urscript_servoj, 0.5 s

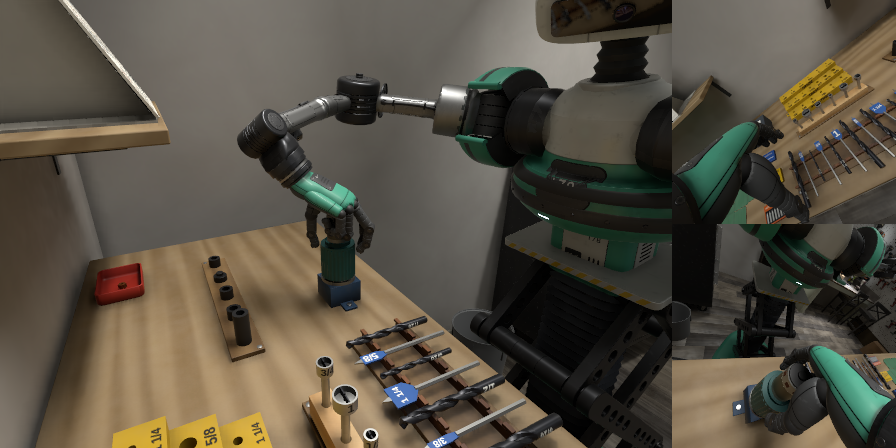R joints 109 45 -105 85 134 -98 -100, 439 -185 972, -8 -8 -99, -78 62 1, 66, tips 15 6 124, 24 87 126, 6 88 125, -10 41 66, -22 39 59. L joints 59 105 -25 133 94 -73 37, 392 324 1103, 0 0 -100, -100 0 0, 96, tips 15 12 123, 21 -106 124, 4 -106 125, -13 -107 122, -28 -104 102. Torso joints 236. Base. Camera 711 364 1247, -41 -84 -37, -89 45 -2
servoj([1.9049, 0.7797, -1.8257, 1.4874, 2.3445, -1.7116, -1.7397]) # right
rq_move(79) # right
set_thumb([0.015, 0.006, 0.124]) # right
set_index([0.024, 0.087, 0.126]) # right
set_middle([0.006, 0.088, 0.125]) # right
set_ring([-0.010, 0.041, 0.066]) # right
set_little([-0.022, 0.039, 0.059]) # right
servoj([1.0298, 1.8326, -0.4380, 2.3231, 1.6375, -1.2683, 0.6527]) # left
rq_move(0) # left
set_thumb([0.015, 0.012, 0.123]) # left
set_index([0.021, -0.106, 0.124]) # left
set_middle([0.004, -0.106, 0.125]) # left
set_ring([-0.013, -0.107, 0.122]) # left
set_little([-0.028, -0.104, 0.102]) # left
set_torso([0.236])
set_base([0.000, 0.000, 0.0000])

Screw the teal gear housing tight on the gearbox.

servoj([2.0249, 0.5592, -1.9822, 1.5011, 2.1784, -1.9385, -2.4179]) # right
rq_move(147) # right
set_thumb([0.016, 0.026, 0.123]) # right
set_index([0.023, 0.077, 0.126]) # right
set_middle([0.006, 0.077, 0.124]) # right
set_ring([-0.010, 0.041, 0.063]) # right
set_little([-0.021, 0.039, 0.057]) # right
servoj([1.0291, 1.8266, -0.4292, 2.3208, 1.6387, -1.2770, 0.6539]) # left
set_torso([0.234])
